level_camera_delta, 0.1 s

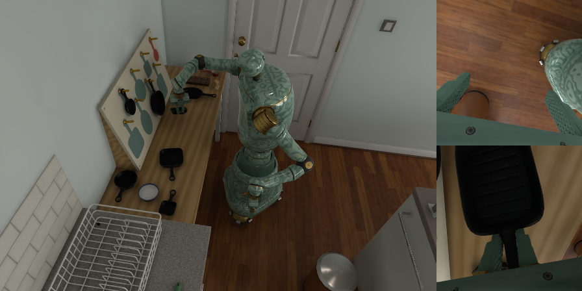R -184 1290 1468, 1 100 -7, 96 0 27, 19. L 248 1522 934, -2 100 0, 9 0 100, 110. Base. Camera 2218, 3 73 68, 100 -4 0

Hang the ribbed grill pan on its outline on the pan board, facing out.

R494488513494517499481 L501500500 B500500500
